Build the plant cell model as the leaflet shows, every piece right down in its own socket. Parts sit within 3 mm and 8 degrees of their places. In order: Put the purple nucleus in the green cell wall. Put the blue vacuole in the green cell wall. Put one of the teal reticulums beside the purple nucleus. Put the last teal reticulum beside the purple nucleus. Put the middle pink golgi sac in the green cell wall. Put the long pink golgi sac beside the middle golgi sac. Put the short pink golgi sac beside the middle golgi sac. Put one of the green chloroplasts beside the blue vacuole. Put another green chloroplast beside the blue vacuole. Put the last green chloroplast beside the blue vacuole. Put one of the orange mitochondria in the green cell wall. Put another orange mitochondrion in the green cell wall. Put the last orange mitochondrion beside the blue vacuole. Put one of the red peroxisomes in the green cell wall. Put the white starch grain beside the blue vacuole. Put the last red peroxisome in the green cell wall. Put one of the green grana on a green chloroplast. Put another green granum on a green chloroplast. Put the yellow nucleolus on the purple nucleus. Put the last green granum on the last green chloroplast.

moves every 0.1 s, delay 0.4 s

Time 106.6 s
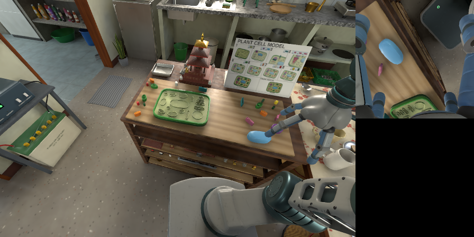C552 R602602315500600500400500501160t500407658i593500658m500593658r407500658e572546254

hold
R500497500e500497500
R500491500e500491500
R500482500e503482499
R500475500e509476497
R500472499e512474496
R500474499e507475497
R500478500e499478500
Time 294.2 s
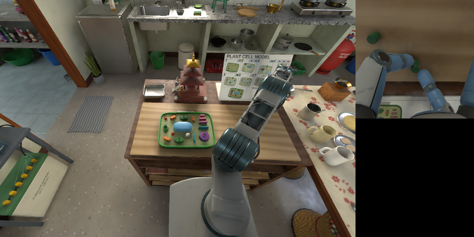C552 R635674405500600500433500574015t500485658i624500639m500519657r376500639e590590353

Ri497500503r503500503
R500498500t500504498i495500504m500493497r505500504
R500489500i495500504m500494498r505500504
R498478499
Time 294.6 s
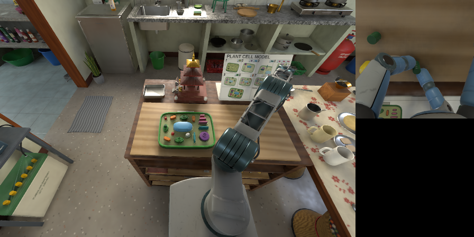C552 R635674405500600500433500574010t500488658i624500639m500517658r376500639e590590353

R487468497i494500505r506500505
R473464496i494500505r506500505
R456473494500500500500e462468492
R445486491i500500499r500500499e454470490
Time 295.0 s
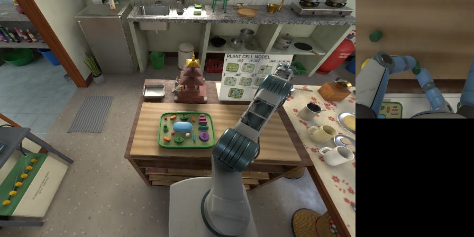C552 R635671405500600500433500574009t500488658i619500643m500516657r381500643e589589353

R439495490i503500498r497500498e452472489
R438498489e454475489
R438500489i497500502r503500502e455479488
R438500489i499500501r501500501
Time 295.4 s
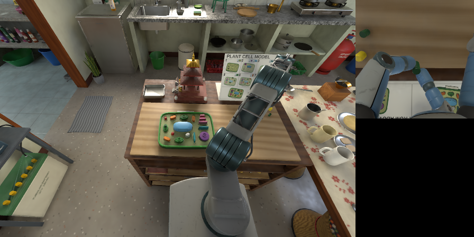C552 R622659404500600501433500574009t500488658i613500647m500516657r387500647e579577350

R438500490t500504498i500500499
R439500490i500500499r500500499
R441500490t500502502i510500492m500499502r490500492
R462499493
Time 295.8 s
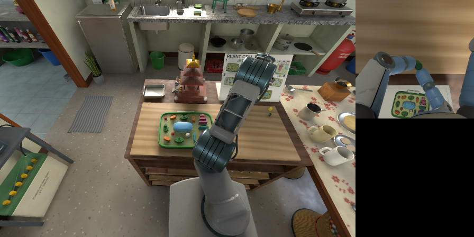C552 R595659399500600501433500575004t500491657i614500646m500514656r386500646e559566345

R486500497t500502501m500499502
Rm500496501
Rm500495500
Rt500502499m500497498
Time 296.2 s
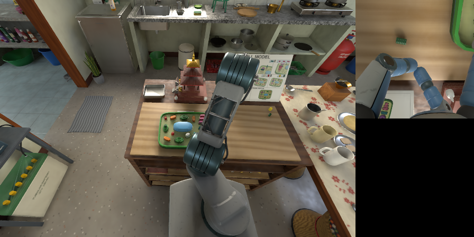C552 R570659396500600500433500574000t500493657i618500643m500511656r382500643e543560340

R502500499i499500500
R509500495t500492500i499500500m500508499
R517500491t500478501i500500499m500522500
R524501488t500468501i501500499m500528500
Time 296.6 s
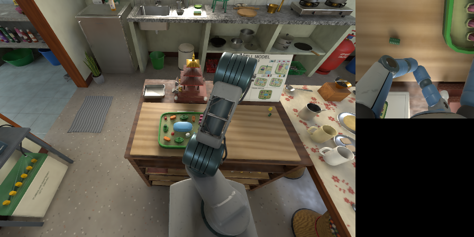C552 R569659395500600500433500574000t500493658i624500638m500509659r376500638e541559339

R523503488t500477499i500500501m500523500
R515508492t500486499i501500500
R505511498
hold
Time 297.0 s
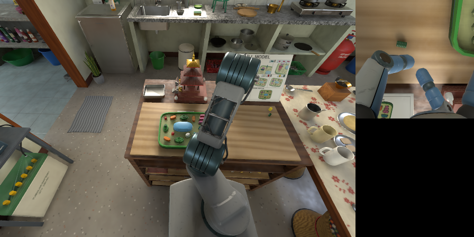C552 R574659393500600500433500574022t500480658i623500638m500521658r376500638e542559338

R500502500m500501500
hold
hold
Rt500501500i498500502r501500501
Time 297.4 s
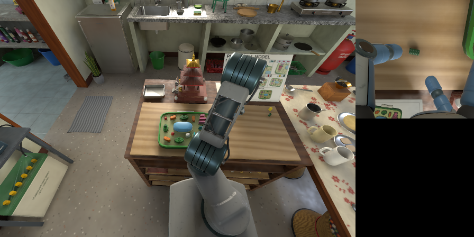C552 R579662390500600500433500574058t500461658i624500638m500539658r376500638e546559338

Rt500510502i484500513m500495502r516500513
Rt500534500i450500528m500498508r550500528
Rt500554492i420500529m500495510r580500529
Rt500559480i423500519m500494508r576500519
Rt500540482m500490503r552500506
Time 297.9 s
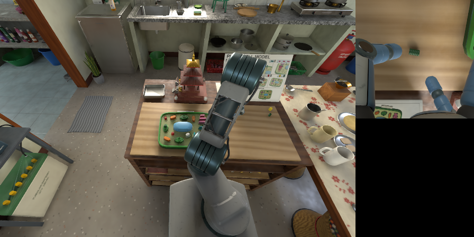C552 R579662390500600500433500574059t500461658i624500638m500539658r376500638e546559338

Ri474500500
Rt500502499i484500498r516500498
Rt500498501i487500495m500488496r513500495
Rt500488506i487500484m500485483r513500484
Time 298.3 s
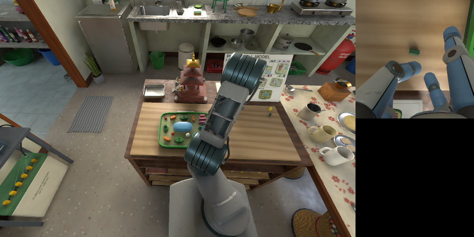C552 R579662390500600500433500574006t500511653i558500669m500536667r442500669e546559338

Rt500483508i490500467m500487466r510500467
Rt500481509i494500461m500491459r506500461
Ri502500472m500493470r498500473
Rt500495502m500493480r497500486
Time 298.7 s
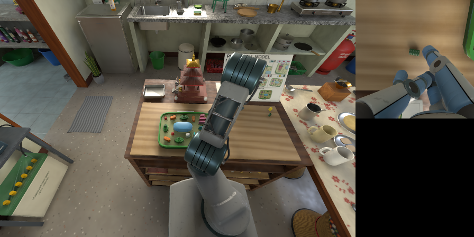C552 R579662390500600500433500574000t500523647i528500668m500534668r472500668e546559338

Rt500494502i505500496m500502496r496500496
Rt500496501i502500496m500501496r498500496
Rt500498500m500500501
Rt500498500m500500501
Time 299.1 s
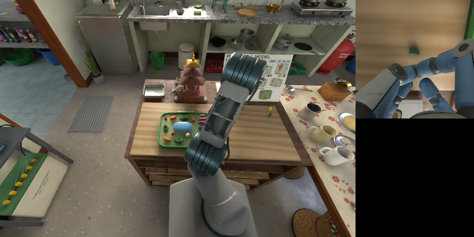C552 R579662390500600500433500574000t500504656i517500632m500521632r482500632e546559338

Rm500499501
hold
Rt500499500m500499500
Rt500499500
